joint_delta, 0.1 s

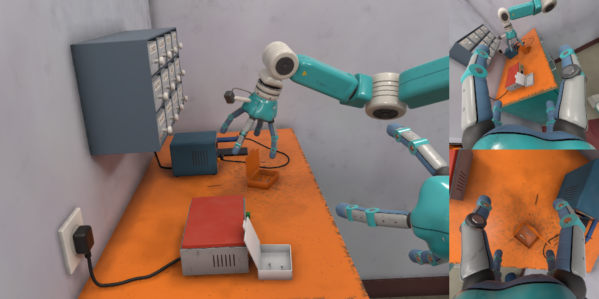R joints 40 52 -11 88 -136 97 -52, 567 -471 143, 39 -16 -91, -39 -92 -1, 126, tips 0 -71 123, 65 0 125, 0 72 123, -71 0 123. L joints 27 38 -14 124 -85 59 -113, 398 87 250, 15 -97 -22, -98 -18 12, 126, tips 0 73 123, 73 0 123, 0 -73 123, -73 0 123. Torso joints 427. Camera 575 519 465, 5 -94 -32, -100 -2 -7

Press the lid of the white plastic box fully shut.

R547486433529513517566500t500499500i508500499m500501500r498500499 L499500500500500500499500
